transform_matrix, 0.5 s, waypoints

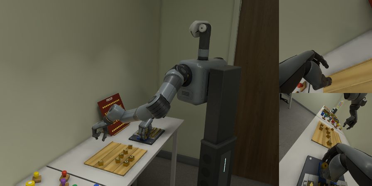R 362 159 840, 0 2 -100, -9 100 2, 24, tips 17 27 123, 25 68 124, 6 67 124, -13 40 66. L 366 530 934, 3 1 -100, -79 -61 -4, 16, tips 16 -24 123, 25 -68 125, 6 -44 75, -13 -40 66. Base. Camera -854 1256 1613, 73 -62 -27, -64 -77 2
right matrix: -0.996 -0.094 0.000 0.362 -0.094 0.995 0.023 0.159 -0.002 0.023 -1.000 0.840; gripper: 0.024; thumb: 0.017 0.027 0.123; index: 0.025 0.068 0.124; middle: 0.006 0.067 0.124; ring: -0.013 0.040 0.066
left matrix: 0.608 -0.793 0.034 0.366 -0.794 -0.608 0.015 0.530 0.009 -0.036 -0.999 0.934; gripper: 0.016; thumb: 0.016 -0.024 0.123; index: 0.025 -0.068 0.125; middle: 0.006 -0.044 0.075; ring: -0.013 -0.040 0.066
base: 0.000 0.000 0.000

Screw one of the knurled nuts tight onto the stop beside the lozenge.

right matrix: -1.000 0.017 -0.004 0.364 0.017 1.000 0.025 0.161 0.005 0.025 -1.000 0.841; gripper: 0.018; thumb: 0.018 0.032 0.122; index: 0.026 0.065 0.124; middle: 0.006 0.063 0.123
left matrix: 0.608 -0.793 0.034 0.366 -0.794 -0.608 0.014 0.530 0.010 -0.035 -0.999 0.934; index: 0.025 -0.069 0.125; middle: 0.006 -0.044 0.074
base: 0.000 0.000 0.001
